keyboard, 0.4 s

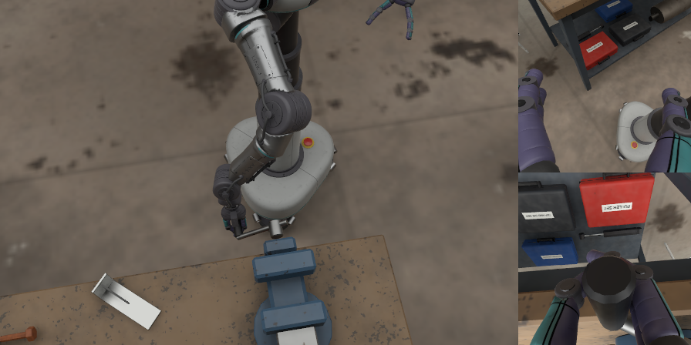R -86 1277 434, 7 94 -34, 99 -1 16, 0, tips 0 8 90, 8 -7 93, -8 -5 94. L 273 1040 843, -38 57 -73, -86 8 51, 83, tips 0 50 96, 8 -49 97, -8 -49 97. Camera 2137, -2 91 42, 100 3 0

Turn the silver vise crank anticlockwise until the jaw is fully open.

R> d27 r97 w5 thumb 0 11 -7 index 0 -7 -5 middle 0 -7 -5
